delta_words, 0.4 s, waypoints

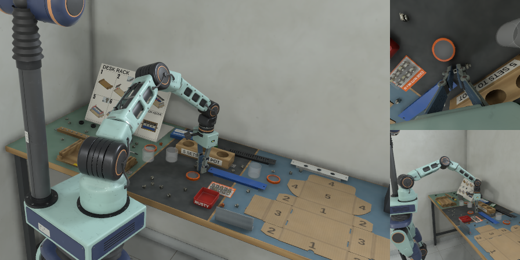R 115 942 1507, 0 100 0, -64 0 77, 11. Base. Camera 962, 4 45 89, 100 -9 0

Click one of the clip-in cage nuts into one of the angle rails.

R left 2 up 69 near 8 tipaway 0 close 11
